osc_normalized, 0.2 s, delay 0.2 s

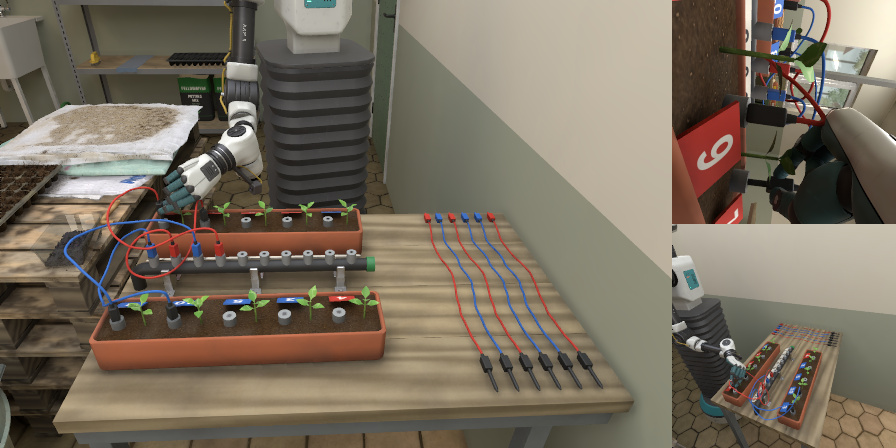R 483 -437 107, 1 -88 -47, 97 -10 21, 0, tips 12 37 123, 16 57 125, 6 45 63, -10 43 55, -22 42 51. Base. Camera 1362 -306 586, -81 22 -53, 26 97 1

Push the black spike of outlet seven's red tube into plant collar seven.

[0.002, -0.004, 0.025, 0.065, 0.002, 0.012, 1.00, -0.022, -0.146, 0.080, -0.031, 0.151, 0.082, 0.000, -0.012, 0.043, 0.002, -0.009, 0.037, 0.000, 0.000, 0.013, 0.000, 0.000, 0.000]
